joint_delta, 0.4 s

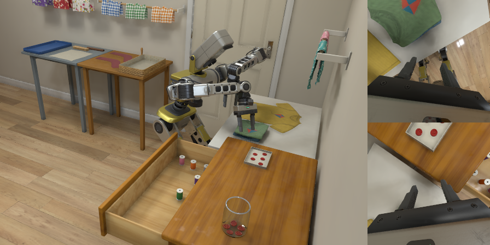R joints 118 37 -104 96 -92 89 83, 524 -199 909, 37 -20 -91, -46 -89 1, 59. L joints 127 14 -96 109 -55 82 -118, 300 -14 911, 0 0 -100, -47 -88 0, 61. Torso joints 217. Base. Camera 1153 -1468 1644, -56 68 -46, 75 66 5

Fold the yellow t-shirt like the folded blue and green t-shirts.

R500501500502499499501500 B509501645
